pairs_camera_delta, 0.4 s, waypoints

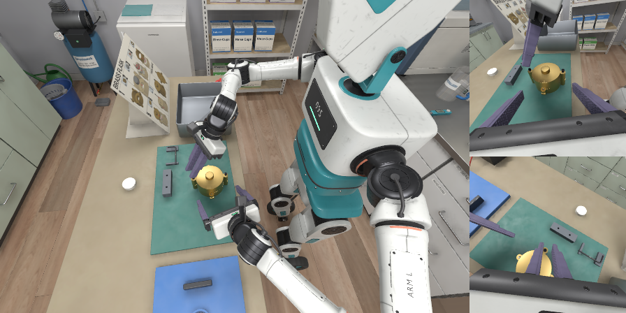R -148 50 732, -45 72 53, -54 -69 47, 22. L -50 134 709, -36 -26 89, 91 -31 28, 128. Base. Camera 1615, 4 -60 -80

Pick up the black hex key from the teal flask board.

R: position x=-2 y=-63 z=-8 rotation rx=+3.3 ry=-13.4 rz=-6.4 grip=+8 | L: position x=-9 y=-16 z=-4 | base forward=+0 left=+0 turn_left=+0.0
